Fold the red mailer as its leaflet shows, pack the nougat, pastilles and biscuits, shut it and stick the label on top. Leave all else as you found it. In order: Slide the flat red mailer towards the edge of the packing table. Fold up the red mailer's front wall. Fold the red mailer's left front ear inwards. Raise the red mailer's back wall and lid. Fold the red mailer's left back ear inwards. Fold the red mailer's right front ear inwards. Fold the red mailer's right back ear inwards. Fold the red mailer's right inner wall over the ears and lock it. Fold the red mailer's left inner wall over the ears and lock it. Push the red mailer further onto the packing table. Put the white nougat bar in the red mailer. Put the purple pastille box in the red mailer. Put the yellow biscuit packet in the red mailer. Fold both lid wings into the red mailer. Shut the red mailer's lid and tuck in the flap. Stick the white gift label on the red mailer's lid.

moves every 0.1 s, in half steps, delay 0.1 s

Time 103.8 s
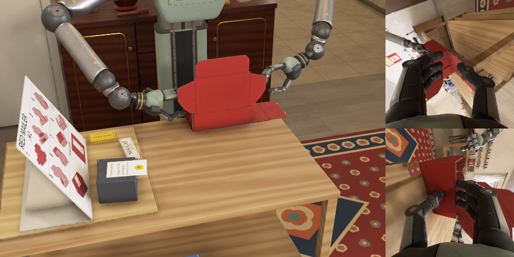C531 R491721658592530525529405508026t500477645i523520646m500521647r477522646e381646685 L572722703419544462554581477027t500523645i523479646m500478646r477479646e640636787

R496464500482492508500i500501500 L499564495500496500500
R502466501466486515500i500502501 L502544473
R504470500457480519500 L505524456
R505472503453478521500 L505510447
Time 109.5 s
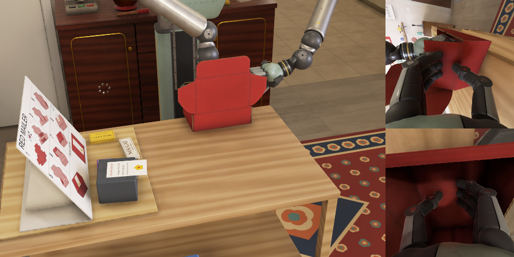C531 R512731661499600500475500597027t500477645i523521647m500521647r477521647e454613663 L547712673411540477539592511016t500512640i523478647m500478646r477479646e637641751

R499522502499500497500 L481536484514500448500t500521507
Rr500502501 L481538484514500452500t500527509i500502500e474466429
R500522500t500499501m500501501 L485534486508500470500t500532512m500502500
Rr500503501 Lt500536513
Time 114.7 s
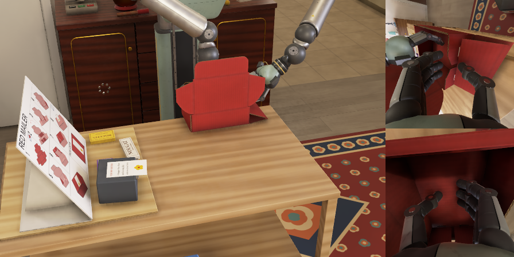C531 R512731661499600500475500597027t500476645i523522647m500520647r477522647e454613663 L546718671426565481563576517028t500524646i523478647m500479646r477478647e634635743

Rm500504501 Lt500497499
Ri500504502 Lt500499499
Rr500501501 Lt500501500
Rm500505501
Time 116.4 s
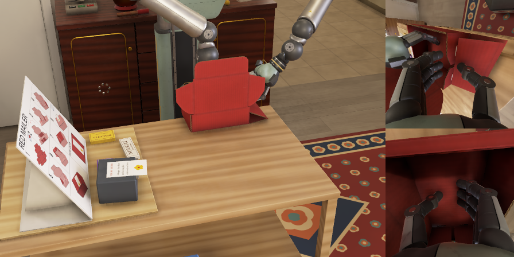C531 R512731661500600501475499597027t500477645i523522647m500522647r477522647e454613663 L548717671428567482564574517028t500524645i523478647m500479646r477478647e635634744

Ri500504502r500500501 L557480513490500533500
Rt500500501r500500501 L558490515492500530500t500499500
Rr500500501 L558498515493500524500t500498500
L556504514495500520500t500498499
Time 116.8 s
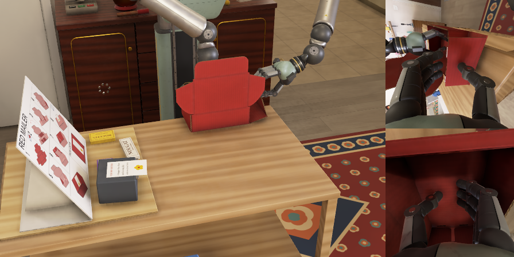C531 R512731661500600500475500597027t500477645i523521646m500522646r477522647e453613663 L561712674414545478544589512029t500525646i523478647m500479646r477478647e639637757

L556510514495500516500
Rr500499500 L552516514
L550520513501500503500
L550522513
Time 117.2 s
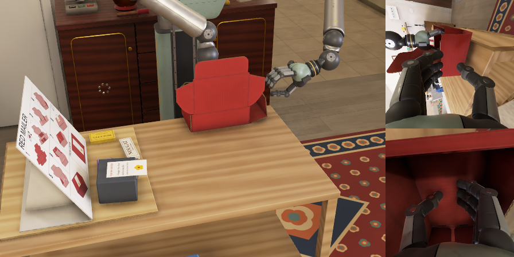C531 R512731661500600500475500597027t500477645i523522646m500522647r477522647e453613663 L573713678409535476534594509027t500523645i523478647m500479646r477478647e639639762

L539518509
L518510506
hold
hold
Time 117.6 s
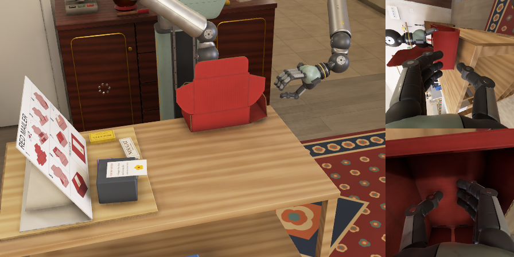C531 R512731661500600500475500597027t500477645i523522646m500522646r477522647e453613663 L582716680409534477533594509027t500523645i523478647m500479646r477478647e639640762

hold
L489506523473506487500
Rm500502501 L479510548447512472500
L476512560437512465500
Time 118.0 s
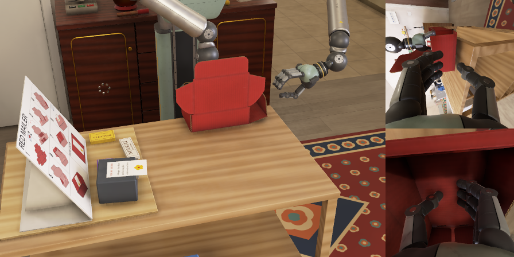C531 R512731660500600500475500597027t500477645i523522646m500522647r477522647e453612663 L580717683411537475539592496027t500523645i523478647m500479646r477478647e640639764

Rr500498500 L476514558436512467500
L476518553438512468500
L474524552437512465500
L469534545439512466500
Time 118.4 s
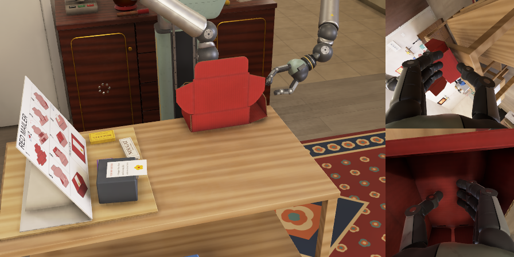C531 R512731661500600500475500597027t500477645i523522646m500522646r477522647e453613663 L575721695418544462557566452027t500523645i523478647m500479646r477478647e641636780

L461542535439512467500
L456550528440512468500
L451550520444512470500
Rr500498500 L441536502461508480500e498532471
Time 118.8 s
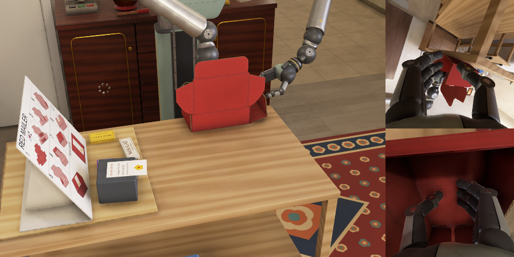C531 R512731661500600500475500597027t500477645i523522646m500522646r477522647e453613663 L567730702425543450563523426027t500523645i523478647m500479646r477478647e640638785

Rt500499500 L431522483480504491500e496538463
L437514468e497530457
L454510459
L477506452
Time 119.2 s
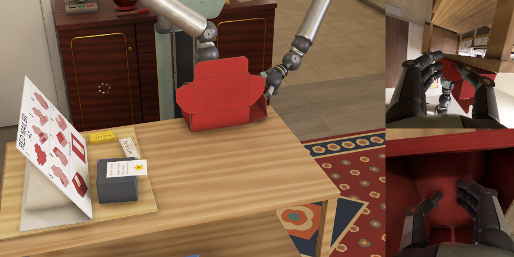C531 R512731661500600500475500597027t500477645i523521646m500522646r477522647e454613663 L554734698426540446561508422027t500523645i523478647m500479646r477478647e640646777

L493502452
L498488468
L496476484498502499500
Rr500497500 L492470491497506505500
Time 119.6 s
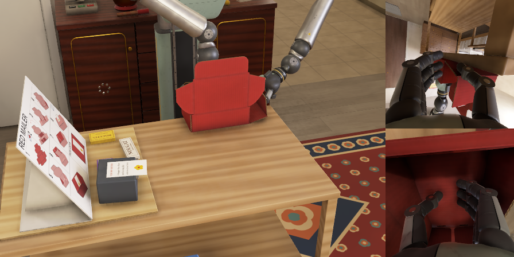C531 R512731661499600500475500597027t500477645i523521646m500522646r477522646e454613663 L552732690426540446561508421027t500523645i523478647m500479646r477478647e639648770

L489466491495510509500
Rm500502502 L484466491496512511500
L478468490496514514500
L471474490498516515500
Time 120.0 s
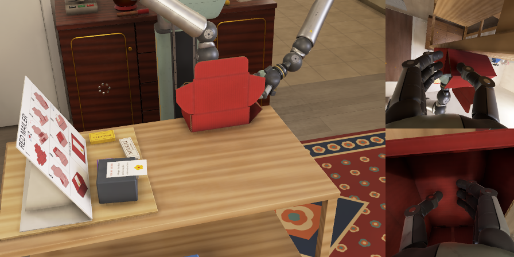C531 R512731661500600500475500597027t500476645i523521646m500521646r477521647e454613663 L550725688420533451555510417027t500523645i523478647m500479646r477478647e639646770

L468480488504514516500
Rt500500501i500505503 L472484488517510519500
L482488492526504520500t500499500
Rr500499501 L491494495519500511500
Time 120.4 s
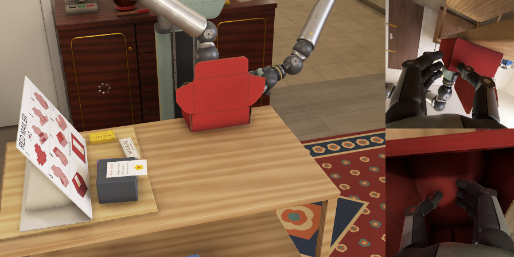C531 R512731661499600500475500597027t500477645i523521647m500521647r477520646e453613663 L544720686412526460546523414027t500524645i523478647m500479646r477478647e638648764

Rr500502500 L497500498507500504500
hold
Ri500505502m500502501
L496502500504500500500
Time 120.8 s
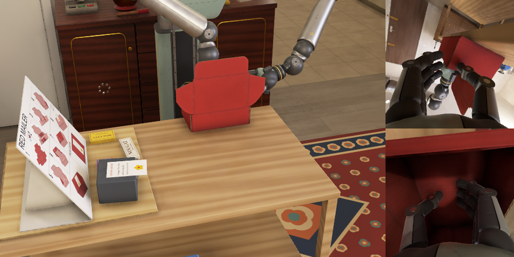C531 R512731661499600500475500597027t500477645i523521647m500522647r477521647e454613663 L544719686411524461545530416027t500523645i523478647m500479646r477478647e638649764

L498500499521498508500
L499496497538496515500t500499501
Rt500499500 L500494493547496518500e500492488
L499494490550494518500
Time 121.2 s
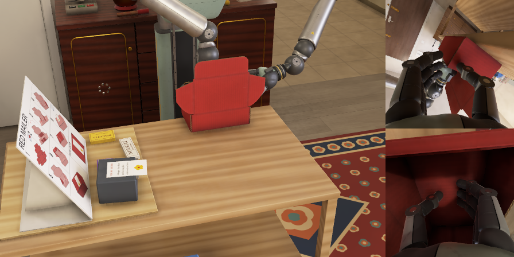C531 R512731661499600500475500597027t500477645i523522647m500522647r477521647e454613663 L544718686410525464543549424026t500523645i523478647m500479646r477478647e638648763

L499494486549494515500
Ri500505502 L500496484549492515500t500501500
Rm500501501 L502496480550490513500
L500498479552490510500t500502500
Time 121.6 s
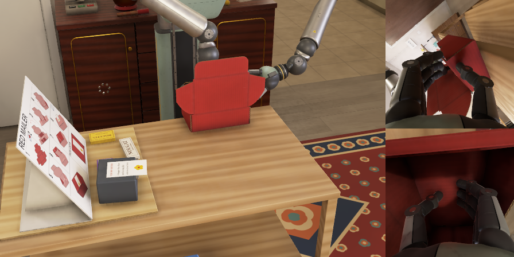C531 R512731661499600500475500597027t500477645i523521647m500522647r477521646e454613663 L545717683409527469540578451025t500522645i523478647m500479646r477478647e638648761

L500498477550490506500
L502500473549490503500
L501502470548490493500e496484467
L498506468547488483500t500501500e495474460
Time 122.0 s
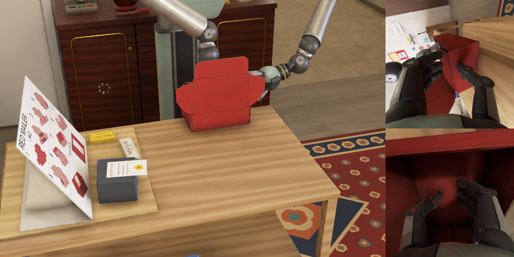C531 R512731661499600500475500597027t500477645i523521647m500522647r477521646e454613663 L545716678410535473539591487027t500523645i523478647m500479646r477478647e637647758

L494506466540490475500
L493510473531492467500
Ri500505502r500501501 L490512478522496458500
L489514487517498454500
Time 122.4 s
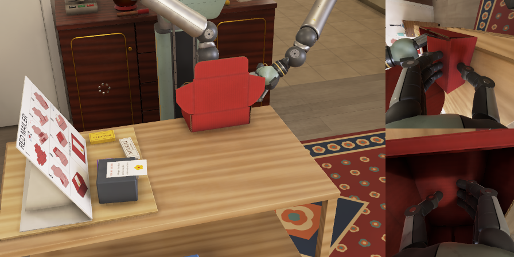C531 R512731661499600500475500597027t500477645i523522647m500522647r477521646e454613663 L545718672422559480557581514028t500524645i523478647m500478646r477478647e635642748

L493510492509500468500t500500499
hold
Lt500499500r500501500
hold
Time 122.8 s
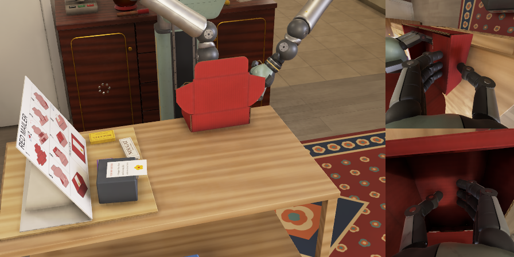C531 R512731661500600500475500597027t500477645i523521647m500522647r477521647e454613663 L544719670434573484571568518028t500524645i523478647m500478646r477478647e633637740

R496518502
R496494502r500502500 Lr500502500
R496468502500500496500
R504452498502500485500i500501500r500501500 Li500502500m500502501
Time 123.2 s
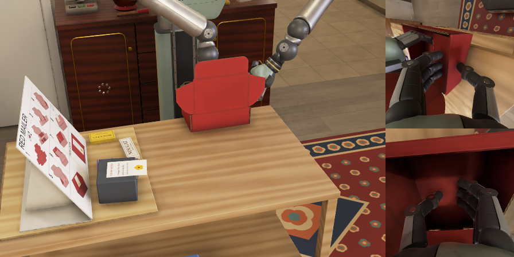C531 R512729661500600500475500597028t500477645i523525648m500523647r477522647e453612663 L544719670434573484571568519028t500523645i523478647m500478646r477477647e633637739

R510452494504500472500i500497499m500499499r500499500 L498506503
R514458492508500463500i500496498 Li500502499m500502500r500503499
R517466491510500462500 Li500502499
R530482497508500470500e456510500 Lm500502499r500503499
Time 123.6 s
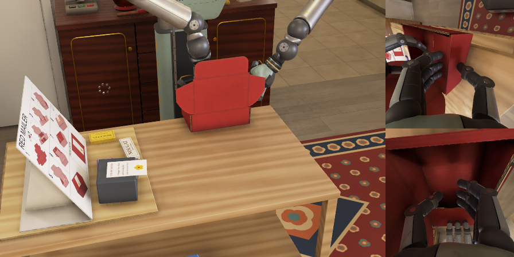C531 R515719659521598505475501597027t500476645i523523647m500522647r477522647e439609663 L544719670434573484571568518027t500523645i523478647m500478647r477478647e633637740

R544502505505500484500
R550522510501500494500t500501500
R547536511 Li500502500r500503500
R538548510
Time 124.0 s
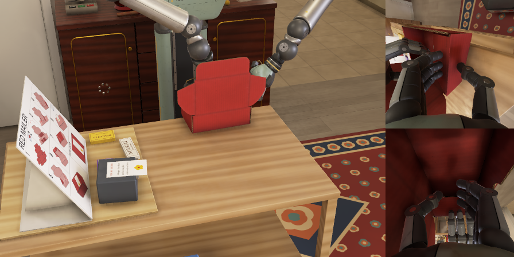C531 R525721660531595508475500597027t500477645i523522646m500522647r477521647e436612662 L544719670434573483571568519028t500523645i523478646m500478647r477478646e633637740

R532552509
R524538510 Li500499500m500499500r500499500
R519518507t500499500 L497502501498500503500m500499500r500498500
R518506506 L501500503493500519500
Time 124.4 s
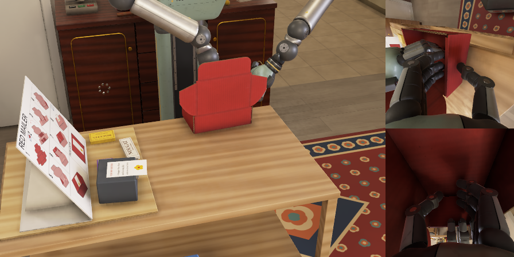C531 R531729662531595508475500597026t500478645i523522646m500522647r477521646e445619661 L545720670434573484571568518027t500523645i523479646m500479646r477480646e633637740

R519502507r500501500 L505500503491500536500
R521500508 L507502504488500544500r500499500
R521500508r500502501 L507502504487500546500t500498499
R522498506i500501501 L503502502487500546500t500497499
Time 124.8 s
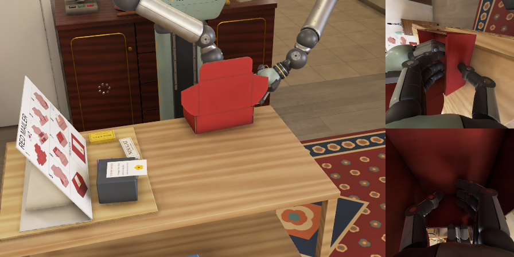C531 R534729663530595507475500597027t500477645i523521646m500522647r477521646e448620661 L547719670418553479551585514029t500525645i523479646m500479646r477479646e635643747

R524496507 L497502501488502544500t500496499e493540508
R527494509500502496500 L490508501492502530500t500494499
R529492510 L483510502
Rr500504502 L477506500t500495500
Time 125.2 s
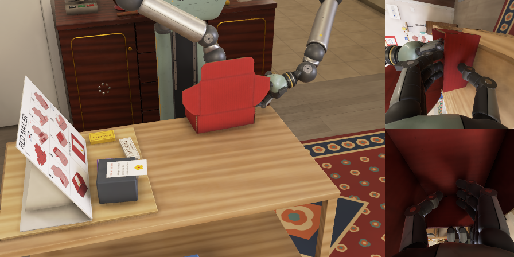C531 R536729663530595507475500597027t500477645i523521647m500522647r477520646e450620662 L550720671408532476530595509028t500524644i523478646m500478646r477478646e635650751

R518494508 Lt500495501
Rr500505502
Li500502500m500502500r500502500
Rr500506502
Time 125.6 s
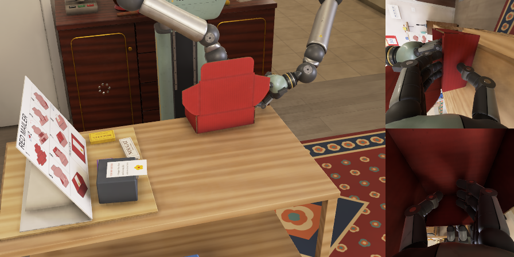C531 R537729663530595507475500597027t500477645i523522647m500522647r477520646e451620662 L550720671408531476530595509029t500523644i523477647m500477647r477477647e635650751

Lm500503500r500503500
Li500503500r500504500
R517496507r500507503 Lm500504500
R518494508 Lt500495501i500504500m500504499r500504499
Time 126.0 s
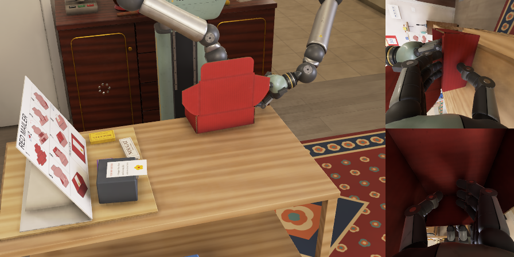C531 R537729663530595507476500597027t500477645i523522647m500522647r477520646e451620662 L550720671408531476530595509029t500523645i523477647m500477647r477477647e635650751

R520492509 L477504500i500504499m500504499r500505499
R523492509r500508502
Lt500495500m500505499
Lr500506498
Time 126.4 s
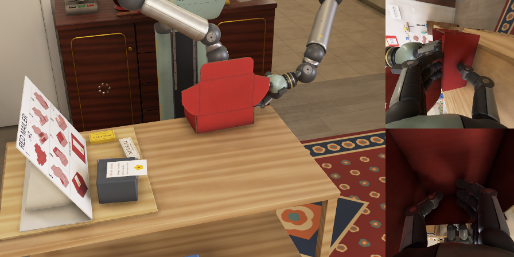C531 R539728663530595507476501597027t500477645i523522647m500522647r477521647e452620662 L549720671408531476530595508029t500523646i523477647m500477647r477477647e635650751

Rr500507501 Li500505499
Lm500506498
Lt500495499i500505498r500506498
Rr500506501 L483510502498500503500
